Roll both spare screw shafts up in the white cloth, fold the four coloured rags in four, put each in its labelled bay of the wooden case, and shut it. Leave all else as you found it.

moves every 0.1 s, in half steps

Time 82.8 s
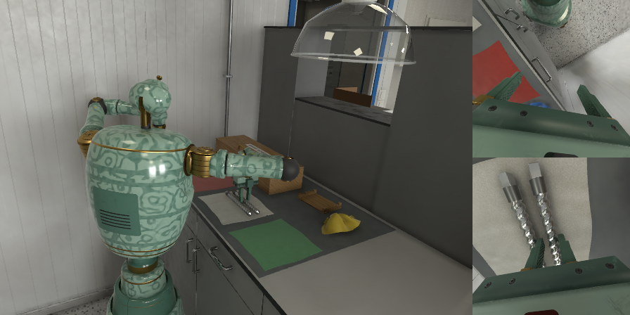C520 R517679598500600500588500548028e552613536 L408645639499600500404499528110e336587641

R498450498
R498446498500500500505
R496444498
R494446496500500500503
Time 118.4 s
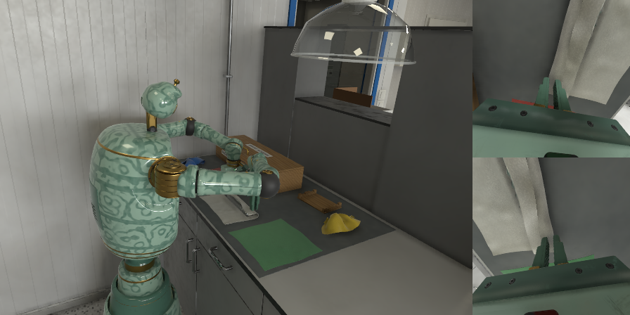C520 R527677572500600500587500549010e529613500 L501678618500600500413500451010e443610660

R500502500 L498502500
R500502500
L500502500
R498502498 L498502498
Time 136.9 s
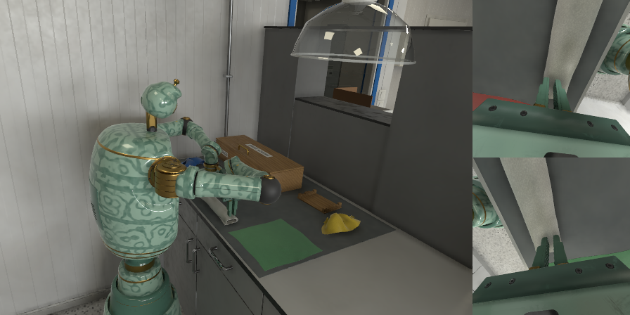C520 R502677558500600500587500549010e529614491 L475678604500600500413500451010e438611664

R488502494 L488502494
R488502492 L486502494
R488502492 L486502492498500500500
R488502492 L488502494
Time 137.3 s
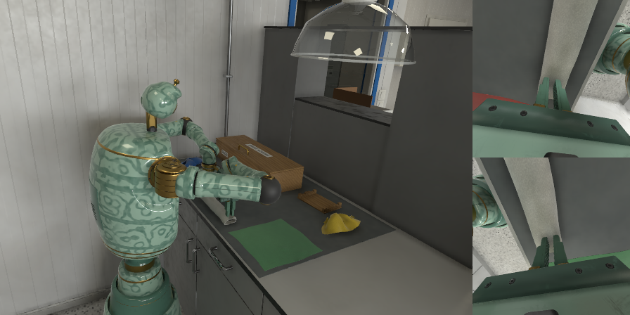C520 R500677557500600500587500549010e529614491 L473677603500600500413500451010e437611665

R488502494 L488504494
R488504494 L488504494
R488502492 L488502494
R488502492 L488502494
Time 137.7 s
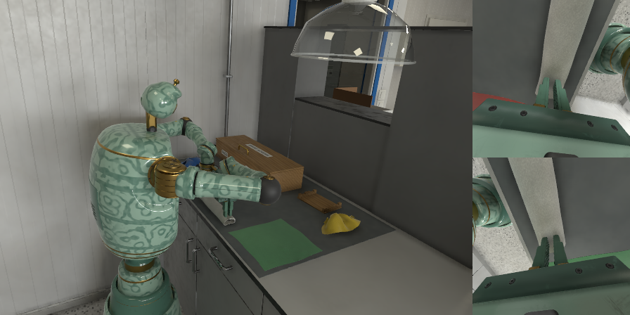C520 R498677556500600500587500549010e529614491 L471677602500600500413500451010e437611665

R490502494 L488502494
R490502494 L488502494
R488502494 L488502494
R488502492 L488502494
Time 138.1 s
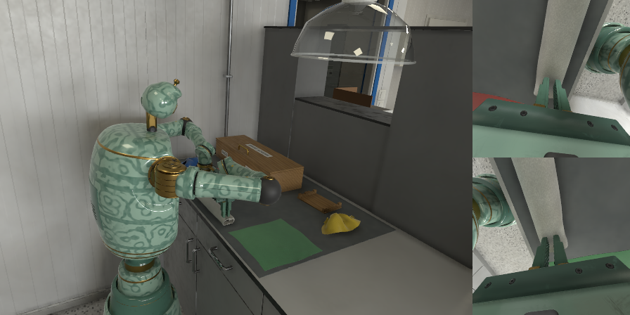C520 R496677555500600500587500549010e529615491 L468677600500600499413500451010e437612665

R488502492 L488502494
R488502492 L490502492
R488502494 L490502492
R492502496 L492502496
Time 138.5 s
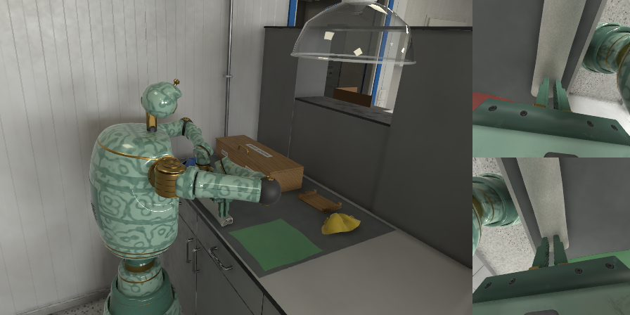C520 R493677553500600500587500549010e529615491 L466677599500600499413500451010e437612665

hold
hold
hold
hold
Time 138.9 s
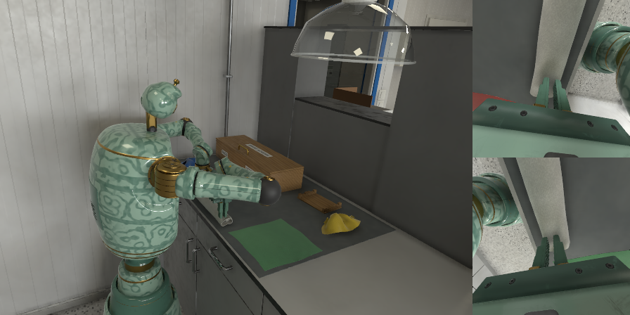C520 R493677553500600500587500549010e529615491 L466677599500600499413500451010e437612665

R500488500 L500488500
R500474500500500500504 L500474500502500500504
R500460500 L500460500
R502452500498500500509 L502450500500502500509
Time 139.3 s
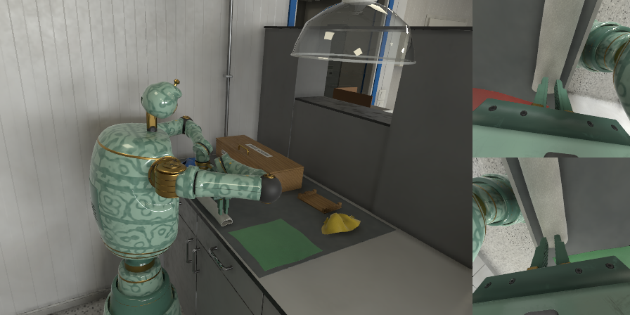C520 R493672553500600500587500549014e529612490 L466673599500600500413500451014e437609665

R506444504 L506444504
R510440508500500500508 L512440510500500500508
R518440512 L518438516
R522444512500500500506 L522442520500500500506
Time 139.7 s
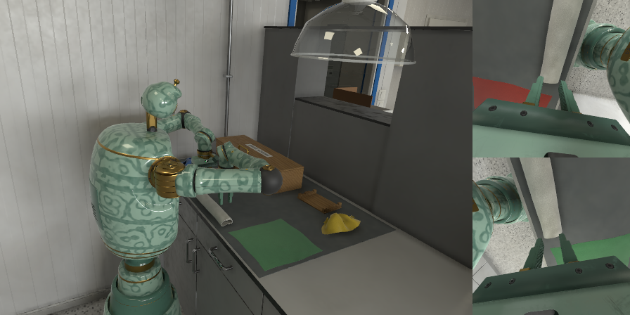C520 R495661554500600500587500549031e529604490 L468661601500600500412500452031e435601665

R522450512 L522450522
R522458512500500500503 L522458522500500500503
R518470510 L516470518
R512480508 L512480512
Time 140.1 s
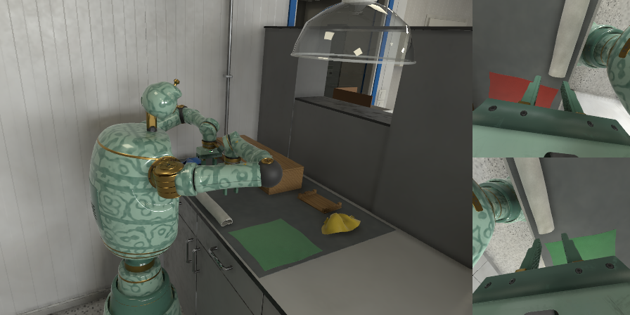C520 R500651557500600500587500549040e528599490 L473651605500600500412500452040e433595666

R506490504 L506490506
hold
hold
hold
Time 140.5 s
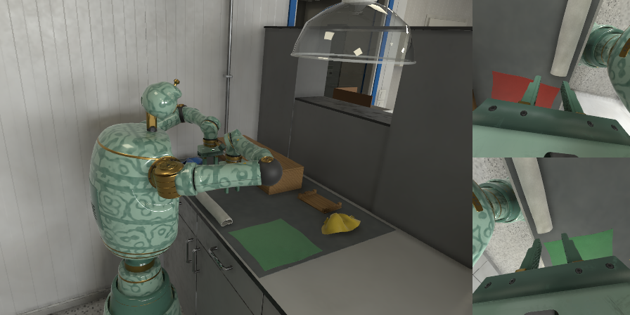C520 R501649558500600500587500549040e528598490 L474650606500600500412500452040e433595666

B500504505
B501515518
L498500504500500500500 B503529535
B503541550
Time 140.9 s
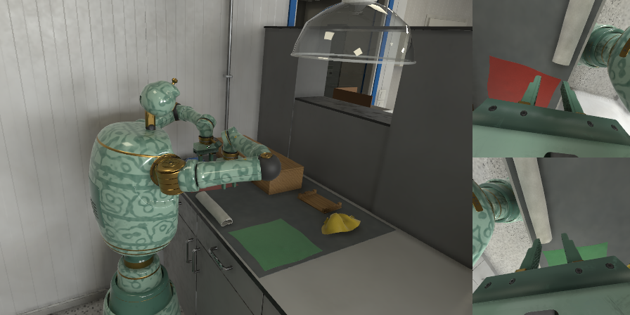C520 R496649572499600501583500555040e528598503 L466650618500600500416500445040e423595673

B503546556
B503545555
L498498494 B503538547
B502526532
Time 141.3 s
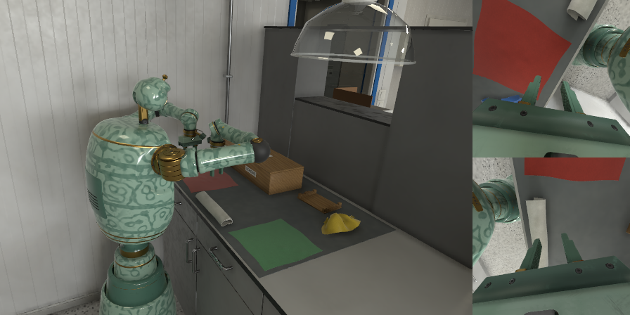C520 R482649602500600500574500567040e524598539 L444650643500600500425500433040e394595690

hold
R502500494500500500500
hold
hold
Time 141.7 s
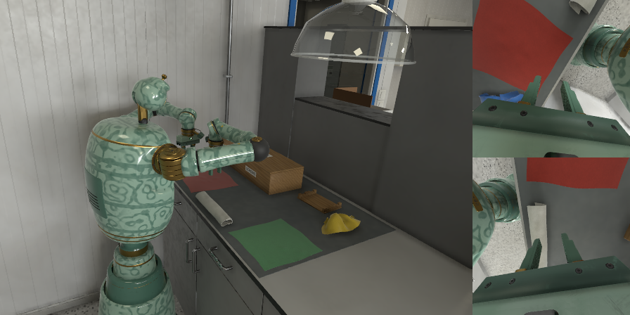C520 R481649603500600500573500568040e523598545 L443650644500600500426500433040e389595693

hold
hold
hold
hold
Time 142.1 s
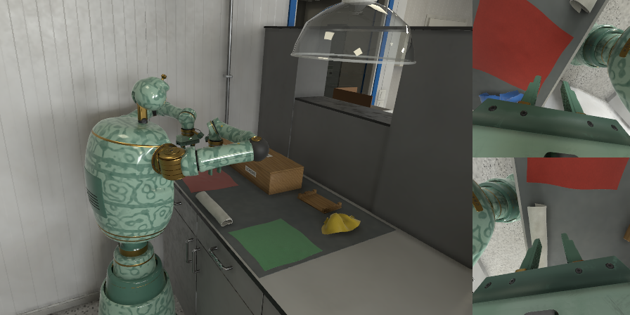C520 R481649603500600500573500568040e523598545 L443650644500600500426500433040e389595693

hold
R498500502 L500500504
R498500514500504500500 L504500520500504500500
R496500530500508500500 L508500540500508500500
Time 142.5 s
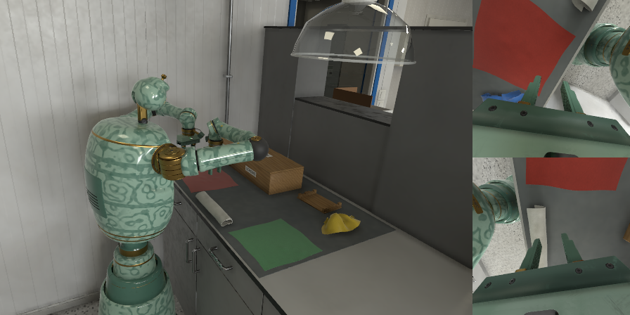C520 R480649606500600500575500566040e522598546 L444650647500600500425500434040e388595693

R494504546500514500500 L513504564500512500500
R495508556500518500503 L517508578500516500503
R495514562500520500500 L519512584502520500500
R495518566502520498500 L521516584502522498500
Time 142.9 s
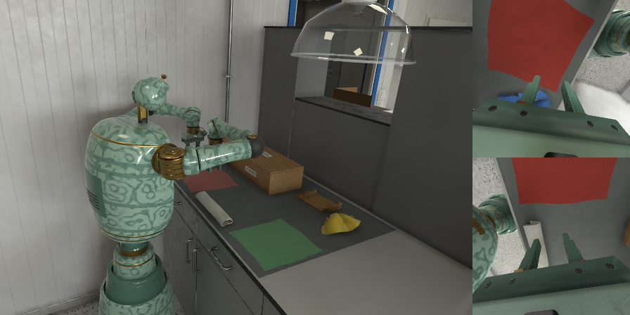C520 R479652618499600499583501556043e520599556 L448652664500600500417500444043e383595694

R493524564502522498500 L519522580502522498500
R493528558502520500500 L517526572502520500500
R495536554502514500500 L517536562502514500500
R497546550502510500500 L519544554502508500500
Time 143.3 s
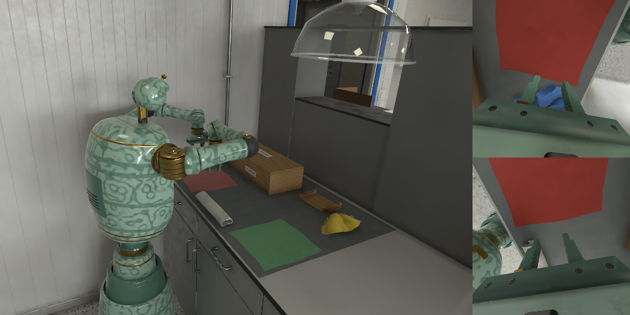C520 R478657629500600499589501546043e515603567 L451657677500600500411500455043e381597695

R496552542 L514552544500504500500
R496554534 L510554534
R496546522 L506546522
R498532514 L504532512
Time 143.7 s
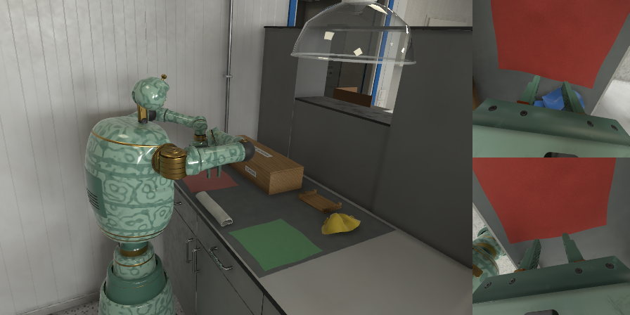C520 R478669637499600499590501544043e512610573 L454669685500600499410499456043e383603695

R498516506 L502516504
hold
hold
R500498498
R500500498
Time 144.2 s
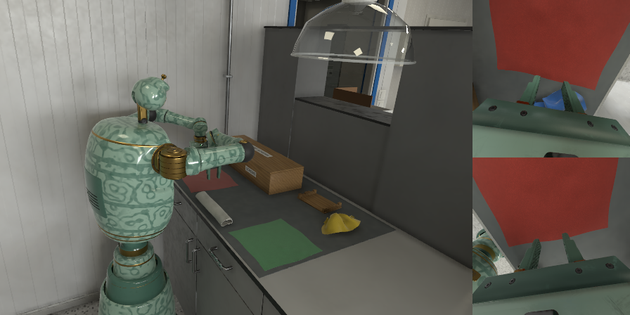C520 R477671638500600500590500544043e511611574 L454671686500600500410500456043e383604695

R500504498 L500504500
R500512498 L500512500
R502520498 L500520498
R504524498 L502526498502500500500
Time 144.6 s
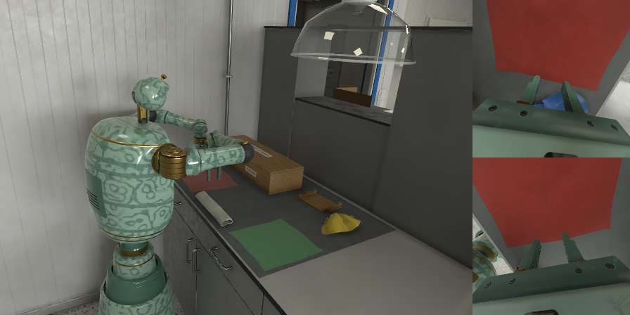C520 R478673638500600500590500544043e512612574 L454673686500600499410500456043e384606695

R504526498 L502530498
R502530496 L502532498
R502528496500500498500 L502528498
R502522498 L502524498
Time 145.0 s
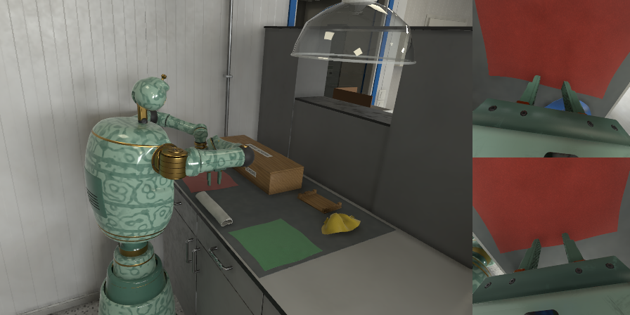C520 R479679637500600500590500544043e512616573 L455680685500600500410500456043e385609695

R502516498 L500518500
R500510498 L500512500
hold
hold
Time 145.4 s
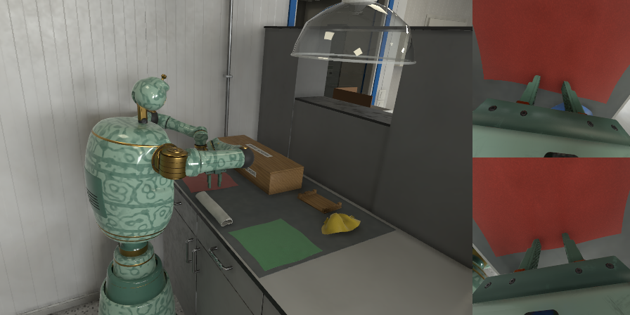C520 R479682637500600500590500544043e512617573 L455683685500600500410500456043e386611695

R500500500
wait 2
R498502498 L498502500
R498504498 L498504500
R500506500 L500506498
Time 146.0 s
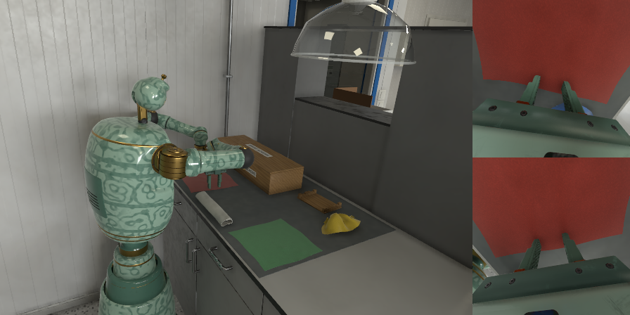C520 R479683637500600500590500544043e511618573 L455683686500600500410500456043e385611695

R500506500 L500506498
R500506500 L500508500
R500508500
hold
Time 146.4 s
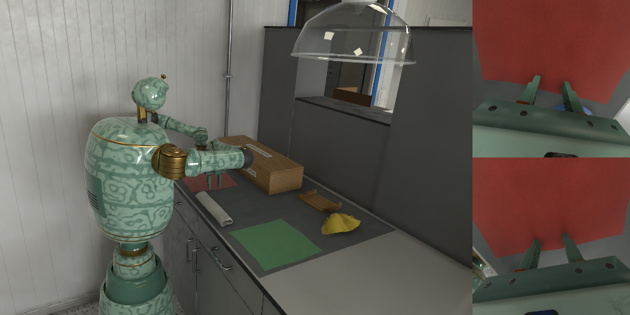C520 R479683637500600500590500544043e511618573 L455684686500600500410500456043e386611695

R500506500 L500506500
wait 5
L500504498
hold
R500506500500500502500 L500506498498500500500
hold
R500506500500500500494 L500506498500500500494
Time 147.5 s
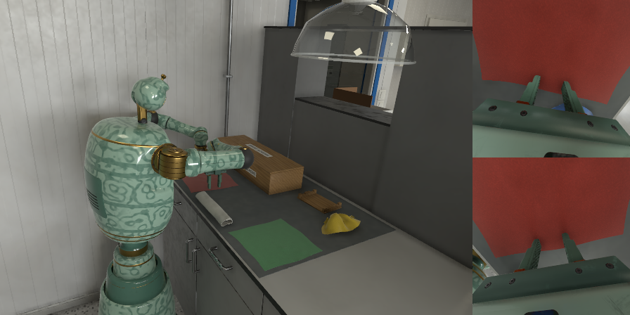C520 R479683637500600500590500544043e512618573 L455684686499600500410499456043e386611695

hold
hold
L500506500
R500506500500500500494 L500506500500500500494
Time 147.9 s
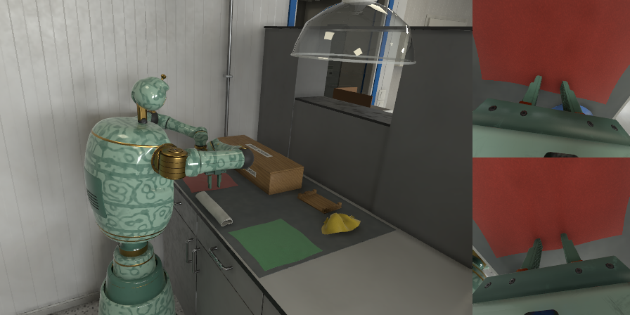C520 R479683637500600500590500544038e511618573 L455684685499600500410499456038e386611695

hold
hold
L500504500
R500506500500500502494 L500506500498500500494
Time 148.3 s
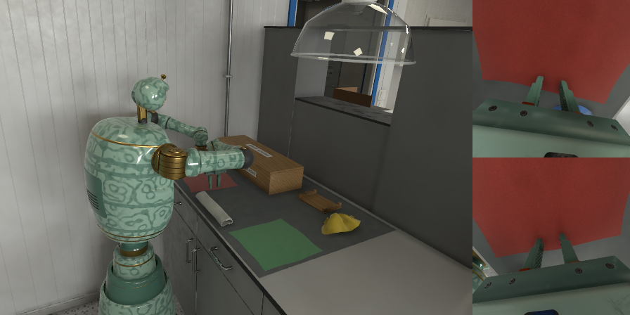C520 R479683637500600500590500544027e511618573 L455684685499600500410499456027e386611695

hold
L500506500500500500500
hold
R500506498498500500494 L500506500500500500494
hold
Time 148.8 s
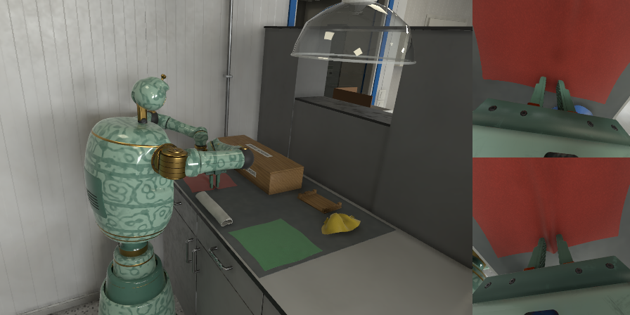C520 R479683637500600500590500544022e511618573 L455684685499600500410499456022e386611695

hold
R498508498
R498508498500500500493 L500506500500500500493
R498506498
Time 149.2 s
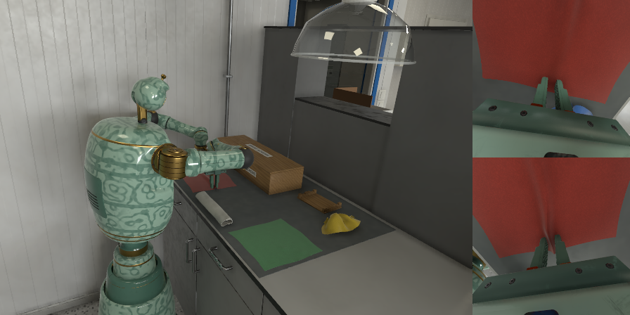C520 R479683637500600500590499544015e511618573 L455684685499600500410500456015e386611695

hold
hold
R500506498500500502495 L500506500500500500494
hold
R500508500
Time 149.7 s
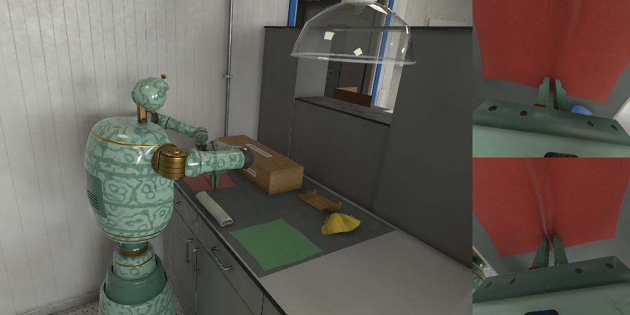C520 R479683637500600501590500544010e512618573 L455684685499600500410500456009e386611695

R500508500498500500500
R500506498498500500497 L498506500500500500497
L500506500500500500505
hold
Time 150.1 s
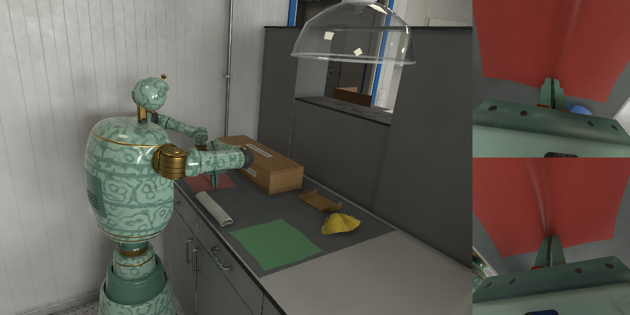C520 R479683637500600500590500544006e511618573 L455684685500600500410500456004e386611695

hold
R500508498500500500495 L500506500500502500495
hold
R500506498
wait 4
R500508498
hold
hold
L500498500
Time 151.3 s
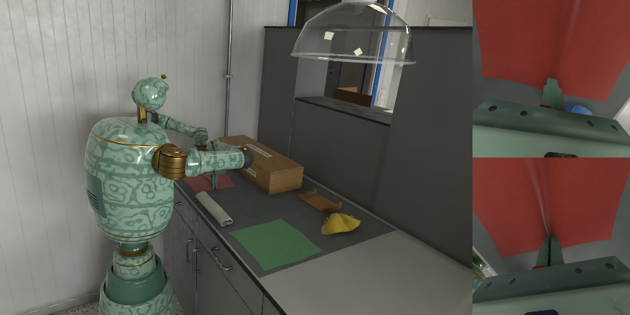C520 R479683637500600501590500544002e512618573 L455684685500600500410500456000e386611695

L498496500498498502513
L498494500
L500492498498500500538
L500494498498500500500
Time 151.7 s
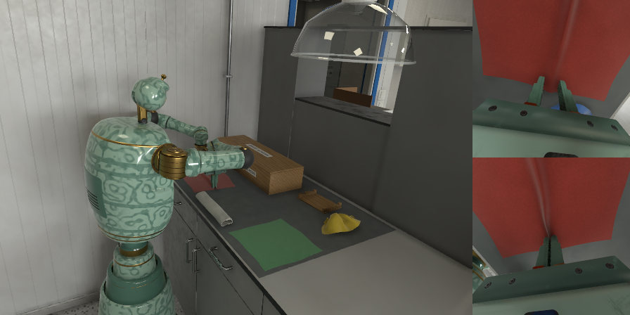C520 R479683637500600500590500544002e512618573 L455683686499600500410499456028e386610695

hold
L502500500
L502500500500500500513
hold
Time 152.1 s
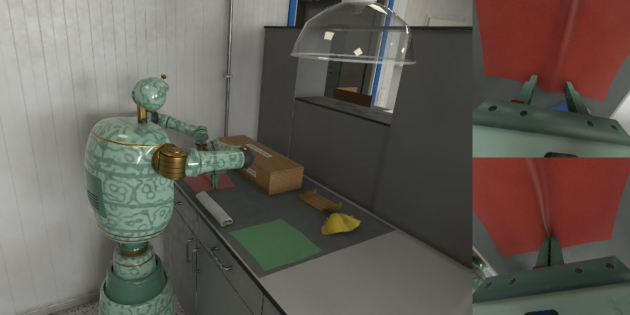C520 R479683637500600500590500544002e512618573 L455682685499600499410498456054e386610695

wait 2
L500502500
L502504500
L502504500
L502504500500502500500
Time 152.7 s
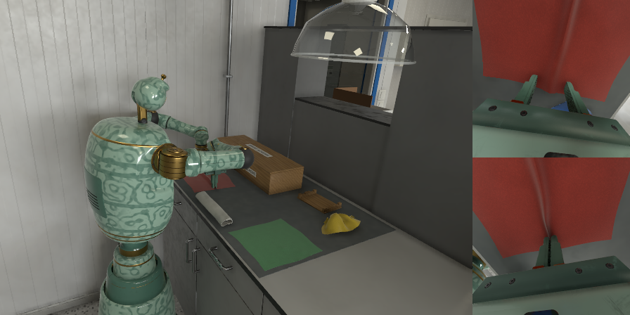C520 R479683637500600500590500544002e512618573 L455683685499600499410498456054e386611695

hold
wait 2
L500500500
L500504500
L500506500
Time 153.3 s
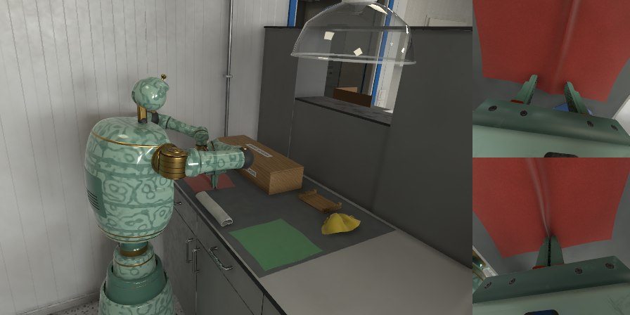C520 R479683637500600500590500544002e512618573 L456684685499600499410498456054e387611695

L500508500
hold
hold
L500506500500500502500
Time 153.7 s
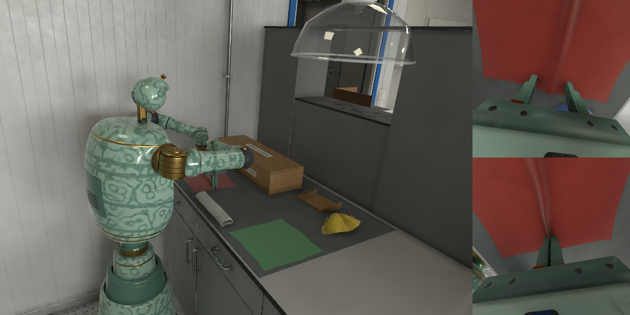C520 R479683637500600501590500544002e512618573 L456684685499600499410499456054e386611695

hold
hold
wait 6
L500508500500500500500
hold
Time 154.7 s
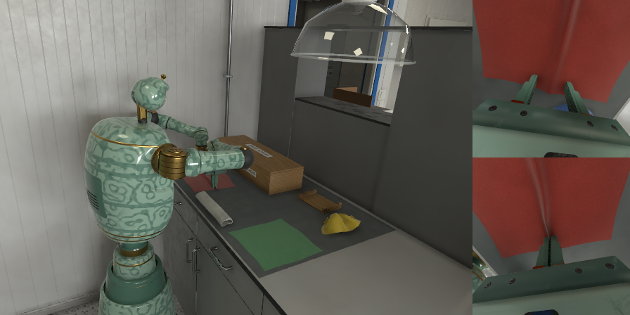C520 R479683637500600501590500544002e512618573 L456684685499600500410499456054e386611695

L500506500
hold
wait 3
L500506500498500500493
hold
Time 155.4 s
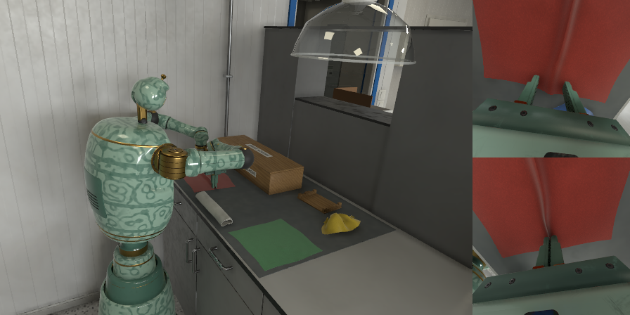C520 R479683637500600501590500544002e512618573 L456684685499600499410499456047e386611695

hold
hold
L498508498500500500495
hold
L500506500
